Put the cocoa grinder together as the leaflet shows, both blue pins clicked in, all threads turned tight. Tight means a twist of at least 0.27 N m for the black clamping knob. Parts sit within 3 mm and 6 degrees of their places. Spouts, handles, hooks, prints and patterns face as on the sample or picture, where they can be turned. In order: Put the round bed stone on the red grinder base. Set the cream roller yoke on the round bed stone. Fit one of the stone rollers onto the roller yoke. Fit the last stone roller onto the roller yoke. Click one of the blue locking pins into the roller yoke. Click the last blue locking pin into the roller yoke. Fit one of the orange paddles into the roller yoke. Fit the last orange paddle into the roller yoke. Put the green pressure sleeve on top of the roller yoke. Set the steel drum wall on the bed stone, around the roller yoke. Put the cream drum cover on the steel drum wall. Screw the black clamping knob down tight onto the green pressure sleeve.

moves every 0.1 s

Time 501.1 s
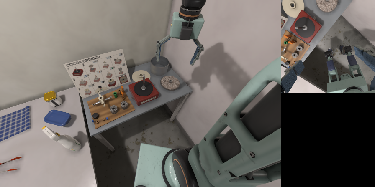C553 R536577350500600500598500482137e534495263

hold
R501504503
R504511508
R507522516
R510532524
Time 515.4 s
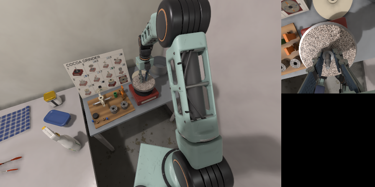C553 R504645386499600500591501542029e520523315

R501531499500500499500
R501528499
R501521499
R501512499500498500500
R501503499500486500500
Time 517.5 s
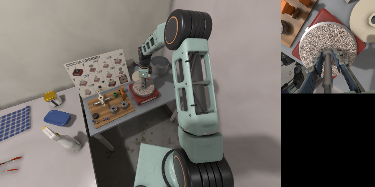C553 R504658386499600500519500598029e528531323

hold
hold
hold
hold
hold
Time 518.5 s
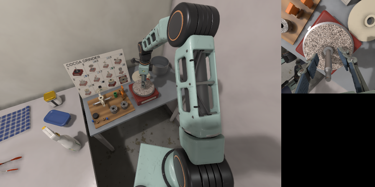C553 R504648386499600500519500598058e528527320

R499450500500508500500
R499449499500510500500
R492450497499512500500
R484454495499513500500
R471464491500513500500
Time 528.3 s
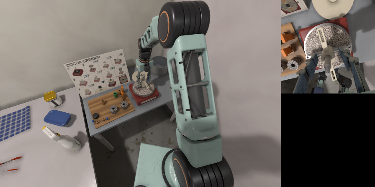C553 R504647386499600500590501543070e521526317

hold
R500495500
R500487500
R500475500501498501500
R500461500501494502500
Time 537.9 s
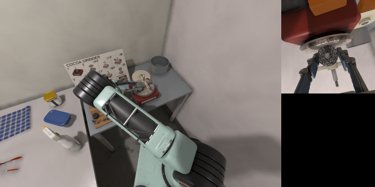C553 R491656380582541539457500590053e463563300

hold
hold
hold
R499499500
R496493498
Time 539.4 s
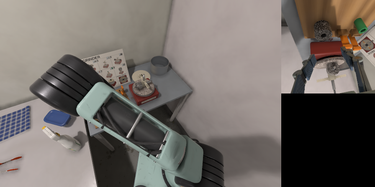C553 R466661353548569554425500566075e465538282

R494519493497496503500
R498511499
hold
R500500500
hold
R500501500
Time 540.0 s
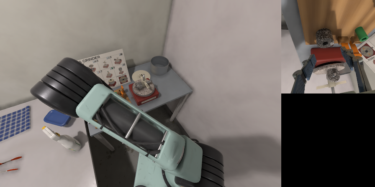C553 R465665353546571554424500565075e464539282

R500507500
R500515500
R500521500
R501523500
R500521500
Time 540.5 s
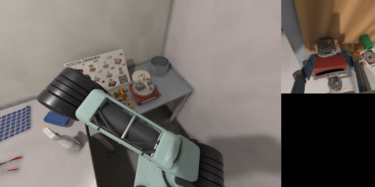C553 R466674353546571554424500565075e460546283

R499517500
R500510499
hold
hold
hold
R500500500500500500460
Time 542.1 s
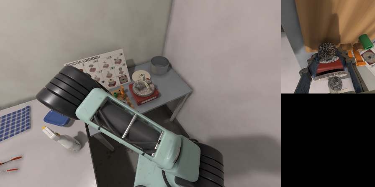C553 R465670352544573553424499565053e463542283

R500448500493503508500
R500447499492503509500
R500447500492503510500
R500446500492503510500e546460497
R500446500492503510500
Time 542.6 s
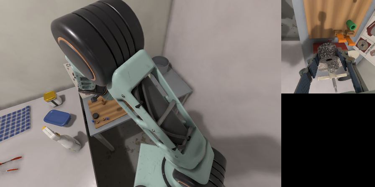C553 R465641352532586540428495569053e487516284

R499447500492503510500
R502447502492503511500
R507448505491503511500
R516454512490504512500
R525462519489504514500
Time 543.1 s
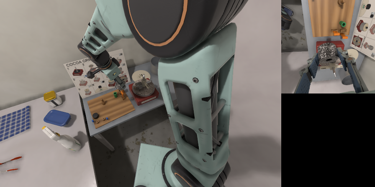C553 R468616353516595525432492573053e510503281

R534474525489503514500
R539484529491503512500
R541493531492503511500
R542498531492503510500
R543499531492503510500
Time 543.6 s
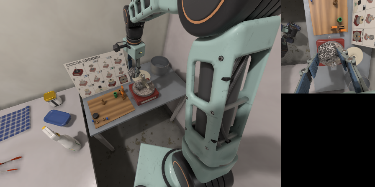C553 R490606370492600505440491579053e524504290

R543500531492503510500
R543500530493503510500
R542502529493503510500
R541508529492503511500
R539517528491503512500
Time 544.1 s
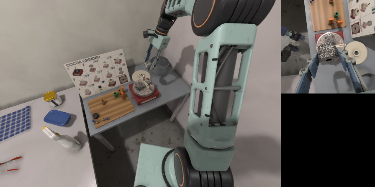C553 R513607386471595490446492584053e537516309

R535527525491504512500
R529535521491504512500e525550539
R522542516492503511500
R517547512492503511500
R513549510492504511500
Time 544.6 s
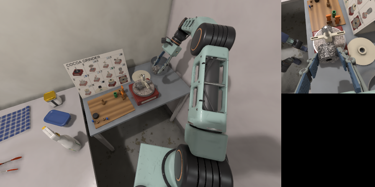C553 R528625396452585478452496587053e552545329

R511549509493503510500
R508544507494502508500
R505538506495502507500
R502531503496502505500
R496522499498502503500
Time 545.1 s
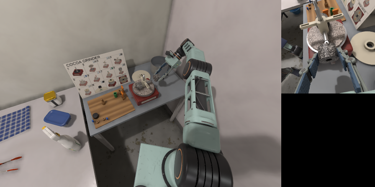C553 R532651400437571470456500590053e558582337

R493511497
R496504498
hold
hold
hold
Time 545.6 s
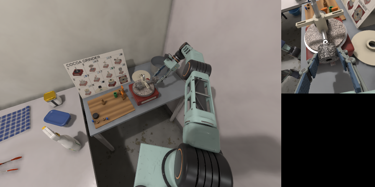C553 R530655399436571470457499590053e558581337

R501498498500502501500
R502498495500505501500
R502498494500506500500
R500498494500505499500
R495499495
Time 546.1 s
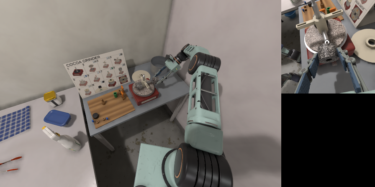C553 R531654397434571475465499593053e561569335

R491499495500501500500
R486500495
R483499494
R479499492
R479499491
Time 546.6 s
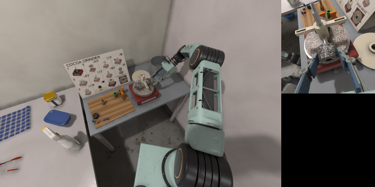C553 R522654394434571476465499594053e559562334

R482500492
R486500495
R493500497
R498500499
hold
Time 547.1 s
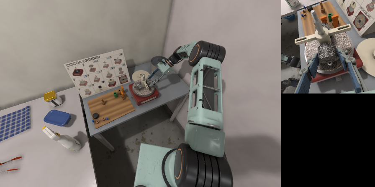C553 R516654391434571476465499594053e557558334

hold
R500500500500500500518
hold
hold
hold
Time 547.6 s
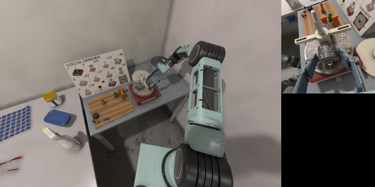C553 R516654391433571476465499594070e557558334

hold
hold
R502496501
R504489502e497495499
R503478500501499499500
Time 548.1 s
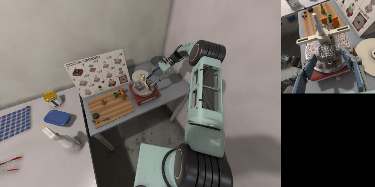C553 R517652392433571476465499594071e556557333

R497465495501498498500
R489458490502497496500
R480456485504496495500
R474458482504495494500
R472459481504495494500
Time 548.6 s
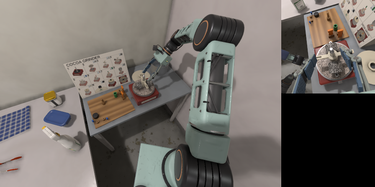C553 R510630386441577477460497592071e550535324

R469463479504495494500
R466468477504495493500
R463474475504495493500
R460480473504495494500
R459488471504495494500
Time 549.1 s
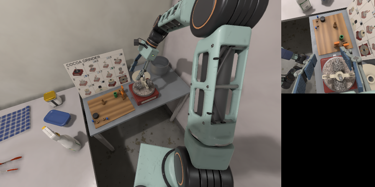C553 R488614371454586479450495587071e537516309

R458494471504495494500e474482478
R456498471504495494500
R456501471504495494500
R457505471504495494500
R459511471504495494500
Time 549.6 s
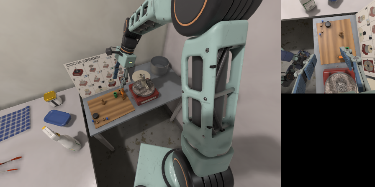C553 R464615355467593483442494581071e524509298

R459516472504495494500
R460521474504495494500
R462527475504495494500
R465531476505496494500
R467534478505496494500
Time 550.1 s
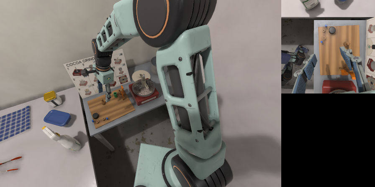C553 R443629341480597488434496575071e509511297

R468535479505495494500
R469537479504495495500
R469537479504496495500e461519495
R469537479505496494500
R468537479505496494500
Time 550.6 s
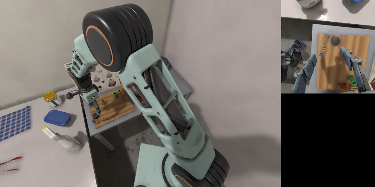C553 R425649329492600494428498569071e489522295

R470537479504496495500
R471536481504496495500
R478531485504497496500
R488524492503498498500
R496514497
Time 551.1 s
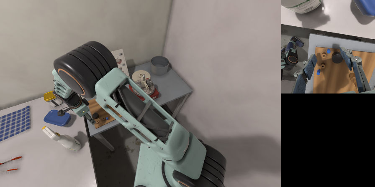C553 R414666321501600500424500565071e471536291

R499505500
hold
hold
R500505500500500499460
R500511500501500498500
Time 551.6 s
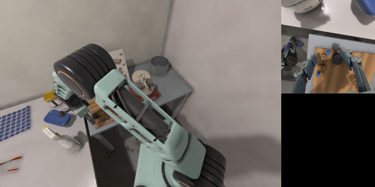C553 R414668321501600500424501565068e470537291

R500516500502500498500
R500517500502500498500
R500516499
R499513500
hold
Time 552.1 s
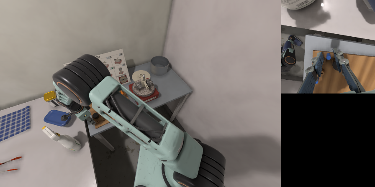C553 R414676321504600502424501565031e466543291

R500501500
hold
hold
R500500500500500500469
hold
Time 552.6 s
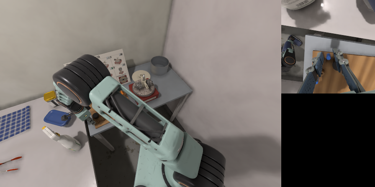C553 R414676321503600502424501565026e466543291

hold
hold
hold
hold
R500499500
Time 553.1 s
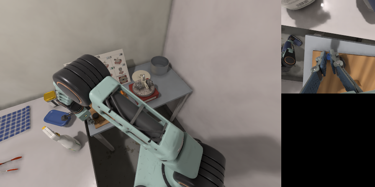C553 R414676321503600502424501565011e466543291

R500492500
R501483501
R509471508500502500500
R518463515499505500500
R527463521499507501500e524472503
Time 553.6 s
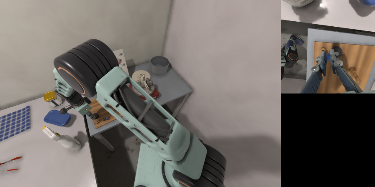C553 R419662326502600502427500568011e472535291

R532467526499508500500
R536474529499508500500
R539480531500508500500
R540484532500508500500
R540486533500508500500
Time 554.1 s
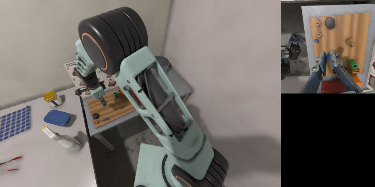C553 R440650342501600501438500579011e486523295

R540487533500508500500
R541487533500507500500
R541488533500507500500
R541489533499508500500
R540488534500508500500
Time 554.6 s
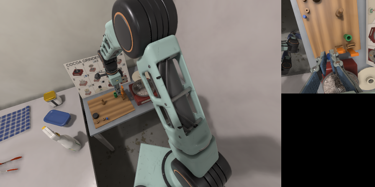C553 R463643360501600500451500587011e499519302

R540488534500508500500e517498509
R541488533500508501500e516499509
R540490532500507501500
R536496529500507500500
R530505524500506500500
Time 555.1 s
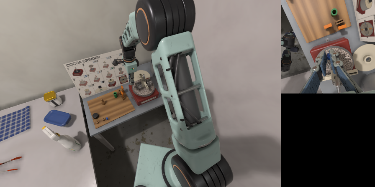C553 R484639377500600500463500593011e509520308

R517513515
R505516505
R499510500
R499503499
hold
hold
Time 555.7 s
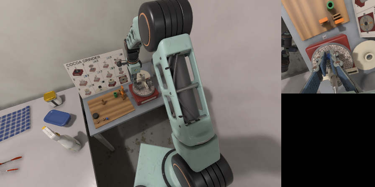C553 R486644380499600500465500594011e510523312

R500504499
R499508498
R499509499
R499508499
R500505500
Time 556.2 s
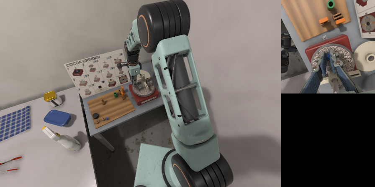C553 R486647380500600500465500594011e509525313

hold
hold
R500505500
R500508500
R500510499
R499511499
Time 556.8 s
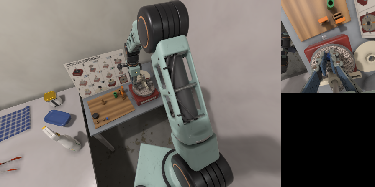C553 R486648380500600501465499594011e509525313

R499513499
R499514499
hold
hold
R500507499
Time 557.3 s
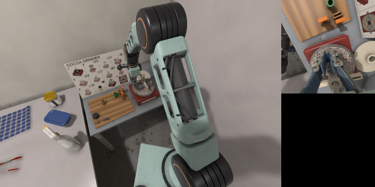C553 R486650380500600501465499594011e508526314

R500503499
R499499499
R499495499
R500495499
R500497500
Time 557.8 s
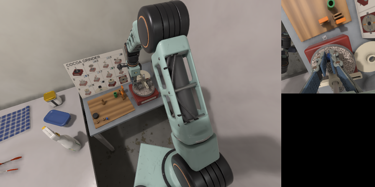C553 R486648379499600500465500594011e509525313

hold
hold
hold
R500498500500500500520
hold
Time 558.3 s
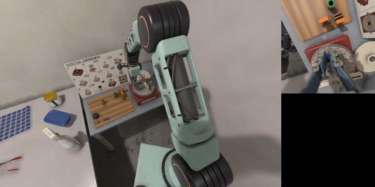C553 R486648379499600500465500594013e509525313

hold
hold
R500501500
hold
R500496500
R500488500
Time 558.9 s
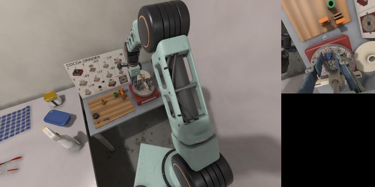C553 R486647380499600500465500594031e510525313

R493487492
R481495479
R471506468
R467512464500501500500
R466516461e477497484
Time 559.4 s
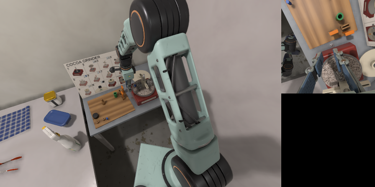C553 R477646370499600500465500594031e505521306

R465517461e476499484
R465516462
R466516463
R466516462
R466516461
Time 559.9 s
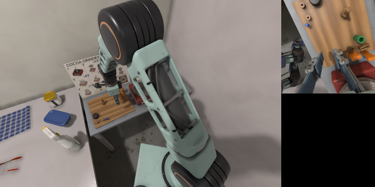C553 R456656346500600500466500594031e492521299

R466517462
R467517463
R474517472500501500500
R486517484
R495513495
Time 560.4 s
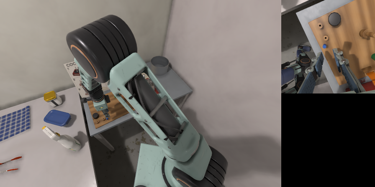C553 R441665330500600500466500594031e481526293

R499506499
hold
hold
hold
R499504498
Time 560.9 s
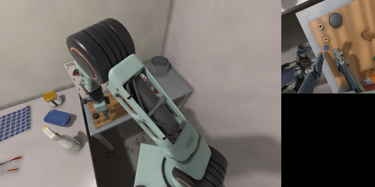C553 R441667330500600500466500594031e480527293

R499510496
R499516495
R499518496
R499516498
R499513500
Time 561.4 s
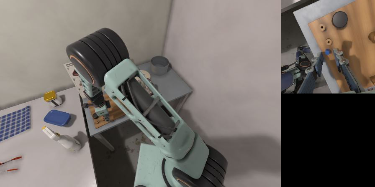C553 R440675328500600500466500594031e477532295

R500507500
hold
hold
hold
R500500500500500500469
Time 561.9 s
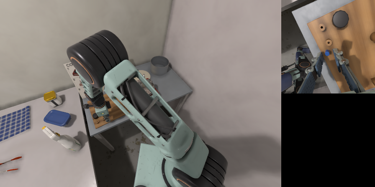C553 R440676328500600500466500594031e477533296

hold
hold
hold
hold
hold
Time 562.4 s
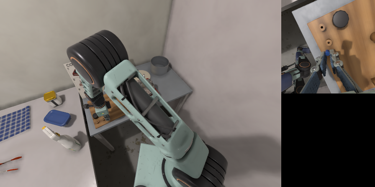C553 R440676328500600500466500594011e477533296

R500498500
R500491500
R501482502e506488494
R509471507e514481494
R517462513e523475495
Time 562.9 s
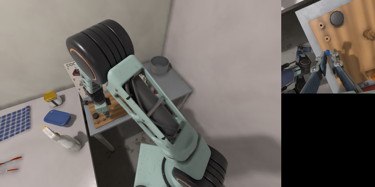C553 R442669329500600500466500594010e480528294

R523457519499499500500e529473497
R527457521
R528458522
R527458523
R527459522
